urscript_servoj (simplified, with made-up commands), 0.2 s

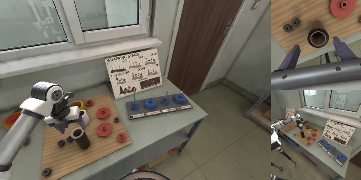R joints -115 80 75 121 92 107 152, 468 344 171, 1 0 -100, 39 -92 0, 78. Torso joints 580. Base. Camera 252 17 658, 72 15 -67, 20 -98 0
servoj([-2.0051, 1.3876, 1.3117, 2.1147, 1.5972, 1.8760, 2.6563])
rq_move(73)
set_torso([0.580])
set_base([0.000, 0.000, 0.0000])

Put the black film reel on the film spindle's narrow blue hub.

servoj([-2.0171, 1.3971, 1.3647, 2.1300, 1.6114, 1.8266, 2.6484])
set_torso([0.582])
set_base([0.000, 0.000, 0.0001])
